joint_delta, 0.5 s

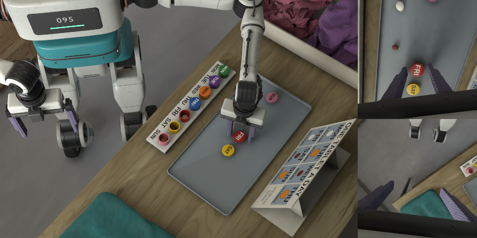R joints 121 17 -96 78 -62 98 -118, 465 -57 282, 0 0 -100, 0 100 0, 128. L joints 74 80 -81 94 87 -83 -11, 417 490 25, 0 0 -100, 43 90 0, 56. Torso joints 312. Base. Camera 1179 257 1562, -48 3 -88, 11 99 -3

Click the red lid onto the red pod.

L500500500500500500500444 B500500500
